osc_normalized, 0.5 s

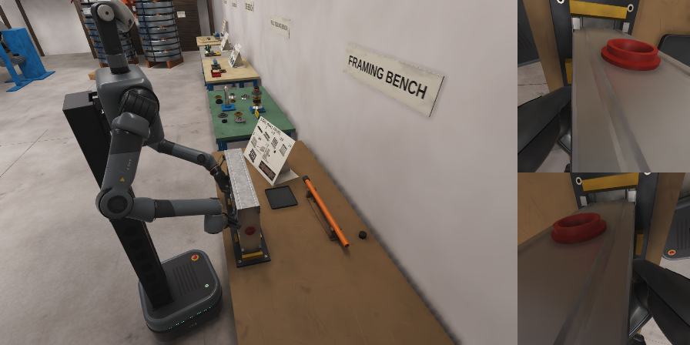R 363 -285 152, 84 54 4, -2 10 -100, 12, tips 20 26 106, 26 65 108, 6 44 75, -13 40 67. L 412 -114 148, 41 -91 3, 8 7 99, 12, tips 21 -27 104, 26 -66 109, 6 -44 75, -13 -40 66. Base. Camera 19 -1107 984, 38 73 -57, 88 -48 -3

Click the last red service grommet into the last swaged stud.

[-0.025, -0.100, -0.002, 0.003, 0.003, -0.029, 0.80, -0.012, 0.013, -0.012, 0.000, 0.001, 0.006, 0.000, 0.000, 0.000, 0.000, 0.000, 0.000, 0.031, 0.095, 0.003, -0.001, -0.006, 0.031, 0.69, -0.018, -0.007, -0.003, 0.000, 0.000, 0.000, 0.000, 0.000, 0.000, 0.000, -0.006, 0.007, 0.000, 0.000, 0.000]
